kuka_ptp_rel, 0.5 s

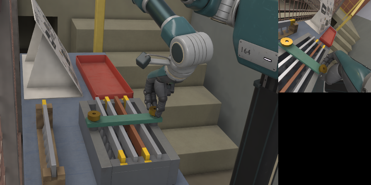R joints 107 13 -113 104 -72 105 10, 421 -32 123, 0 1 -100, -26 -96 -1, 24, tips 16 27 124, 23 66 125, 6 65 125, -10 42 56, -22 42 51. Torso joints 664. Base. Camera 968 573 549, -57 -70 -43, -80 59 10

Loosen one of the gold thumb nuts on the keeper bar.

PTP_REL {A1 5.42, A2 7.18, A3 -3.45, A4 22.96, A5 -33.45, A6 -12.23, A7 -43.63}
GRIP(8.9)
SET_base({forward -0.2, left -0.1, turn_left -0.05})
